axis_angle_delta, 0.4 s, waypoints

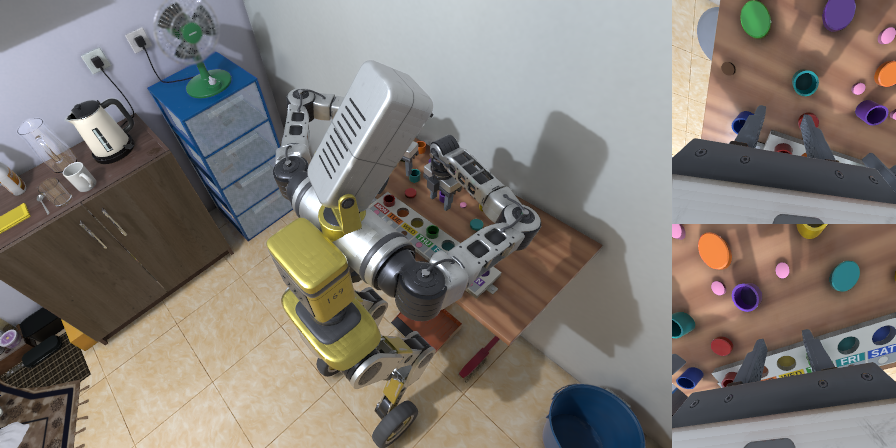R 414 49 75, -1 0 -100, -10 -100 0, 50. L 428 236 75, 4 1 -100, 19 -98 0, 50. Base. Camera -236 -494 1047, 29 56 -78, 78 -61 -15

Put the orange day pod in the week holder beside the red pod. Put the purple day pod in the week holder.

right position: 6.4 3.5 -1.4; rotation: 0.22 -0.48 0.85 1.2
left position: 11.1 4.9 -0.1; rotation: 0.08 -0.47 0.88 4.9
base: 0.0 0.0 0.0
